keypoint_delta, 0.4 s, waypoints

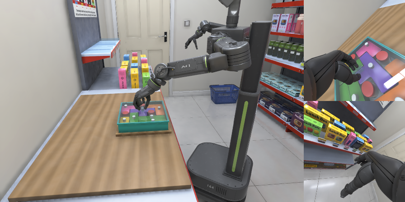R 332 248 1684, 0 100 0, -85 0 53, 81, tips 13 -10 103, 18 89 104, 3 90 105, -11 90 102, -24 88 86. L -53 395 830, -2 100 1, 100 2 6, 17, tips 12 -26 104, 19 -55 105, 5 -55 105, -9 -36 48, -18 -35 43. Base. Camera 490, -1 40 92, 100 2 0

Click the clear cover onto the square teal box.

R500500500t500500500 L503427502527501501472500498t500514501i500487500m500487500r500501505l501501503 B500500500
